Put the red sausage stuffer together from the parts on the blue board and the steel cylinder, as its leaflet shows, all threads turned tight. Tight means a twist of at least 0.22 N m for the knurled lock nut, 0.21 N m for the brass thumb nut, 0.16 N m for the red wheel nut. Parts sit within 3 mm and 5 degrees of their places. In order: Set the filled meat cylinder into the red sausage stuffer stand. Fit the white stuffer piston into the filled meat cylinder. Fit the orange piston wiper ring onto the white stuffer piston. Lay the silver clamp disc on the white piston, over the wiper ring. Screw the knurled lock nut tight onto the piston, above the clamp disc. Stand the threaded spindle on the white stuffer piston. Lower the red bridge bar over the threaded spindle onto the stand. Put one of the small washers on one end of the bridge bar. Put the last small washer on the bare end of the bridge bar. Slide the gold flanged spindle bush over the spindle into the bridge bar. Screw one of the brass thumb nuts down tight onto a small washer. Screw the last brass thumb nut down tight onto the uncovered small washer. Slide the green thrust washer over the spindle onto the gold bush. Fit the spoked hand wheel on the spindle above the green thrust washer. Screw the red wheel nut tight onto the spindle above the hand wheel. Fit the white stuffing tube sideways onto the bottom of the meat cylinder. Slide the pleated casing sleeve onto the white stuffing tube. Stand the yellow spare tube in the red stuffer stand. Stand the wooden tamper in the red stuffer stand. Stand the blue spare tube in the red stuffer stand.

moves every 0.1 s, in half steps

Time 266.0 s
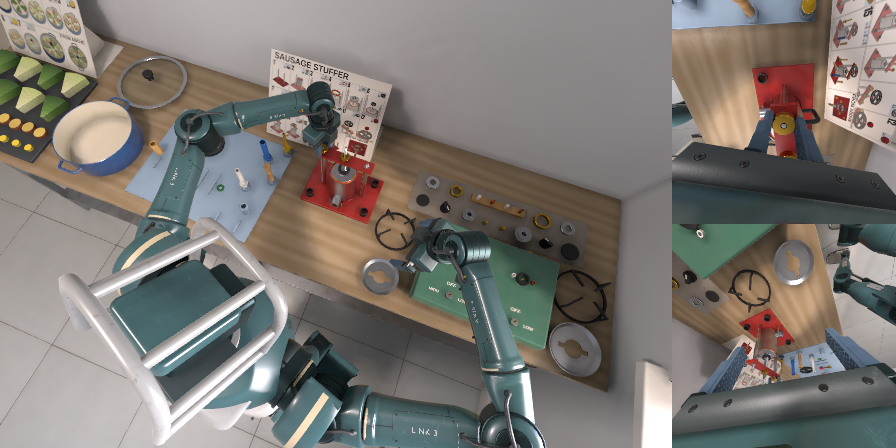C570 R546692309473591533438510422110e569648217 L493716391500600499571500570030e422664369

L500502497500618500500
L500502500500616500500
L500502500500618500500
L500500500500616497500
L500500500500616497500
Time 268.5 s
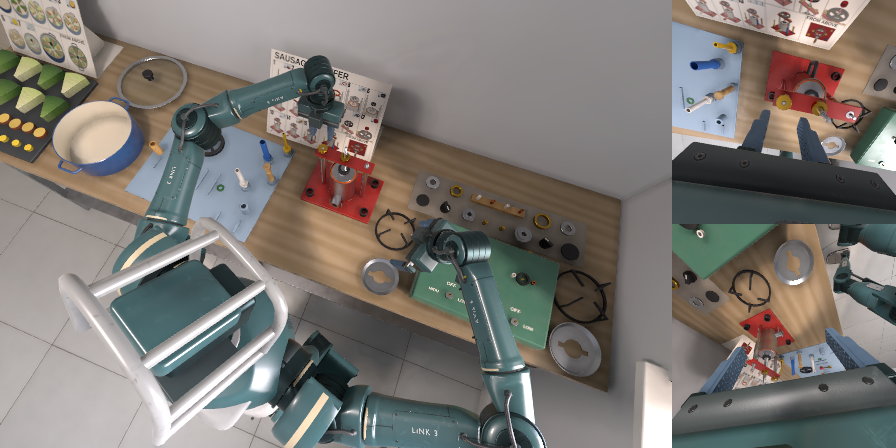C570 R546692309473591533438510422110e569648217 L493697391501600500593499463039e423657367

hold
L465514501500494500500
L428530500500488500500
L404540501500484500500
L400542502500484500503
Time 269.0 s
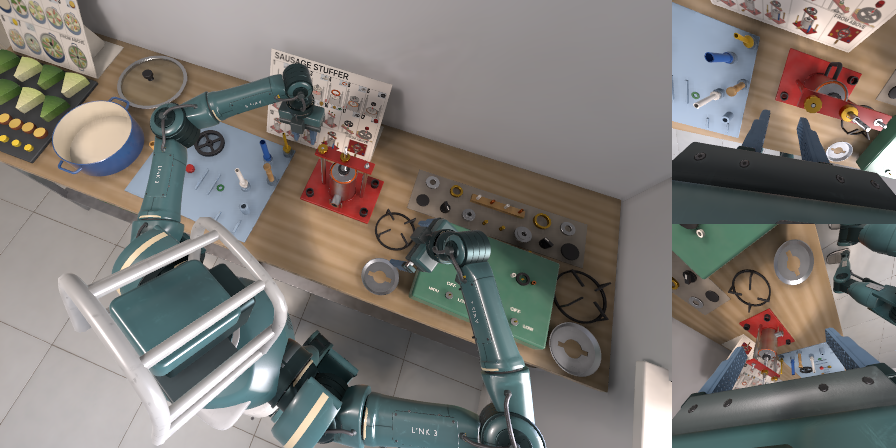C570 R546692309473591533438510422110e569648217 L481702391501600500595499470039e410660370

L400542502499482501500
L398542501499482501500
L400542500499484501500e403518485
L400542500499484501500e404516478
L401540501500482500500
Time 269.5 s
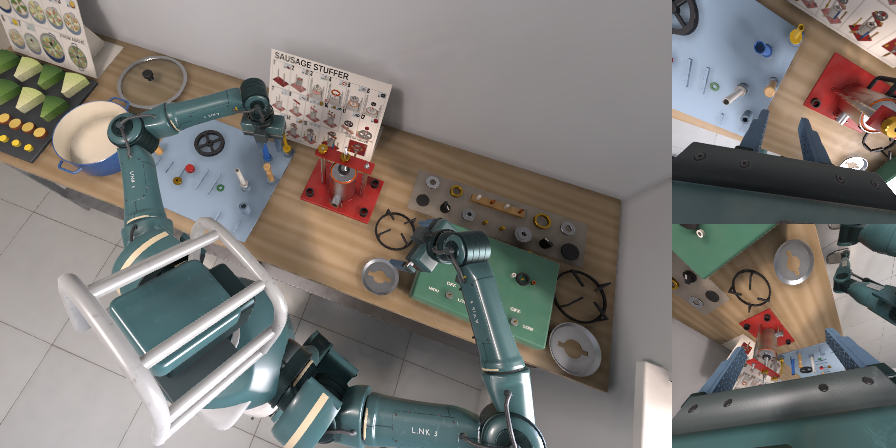C570 R546692309473591533438510422110e569648217 L451714391501600500599499487042e383665367

L401542501500482500500
L398542501499484501500
L398542501499484501500
L398542501500482500500
L400542500500482500500
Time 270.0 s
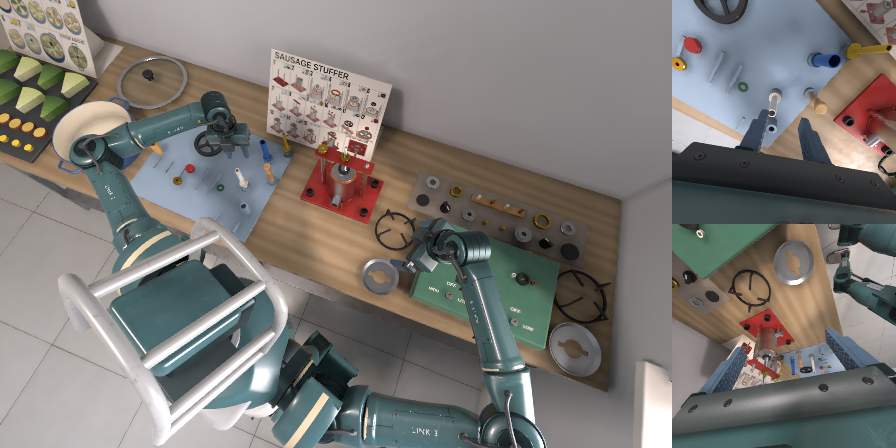C570 R546692309473591533438509422110e569648217 L424725391501600500600499503042e360672356

L401542501500484503500
L401542501499484501500
L400542500500484500500
L398542501500482500500
L398542501500482500500
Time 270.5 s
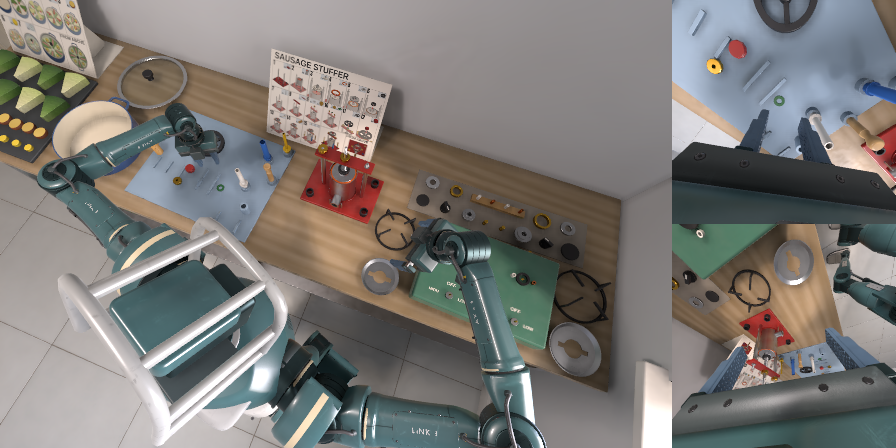C570 R546692309473591533438510422110e569648217 L400736391501600499599500516042e345674342

L401542501500482500500
Re500500500 L402542500501484501500e468508450
L401544501501484501500
L402548502500484500500
L407550501499484501500
